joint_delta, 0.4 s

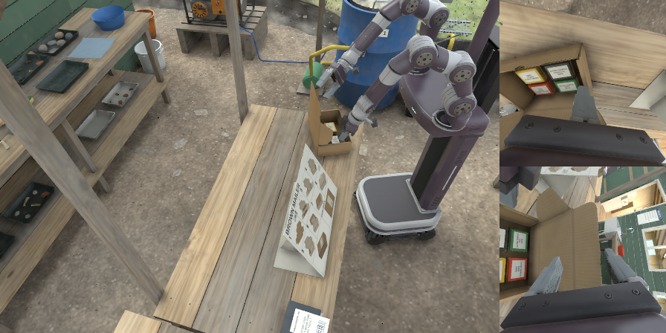R joints -6 -3 52 95 128 35 -49, 541 -34 276, 72 53 -45, 46 13 88, 80. L joints -8 19 33 102 38 8 -52, 475 117 116, 32 -13 -94, 38 93 0, 0. Torso joints 774. Base. Camera 874 1232 1288, 2 -65 -76, -99 7 -8

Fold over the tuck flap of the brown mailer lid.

R469487523488603486494500 L500499501500501500499501 B500500500
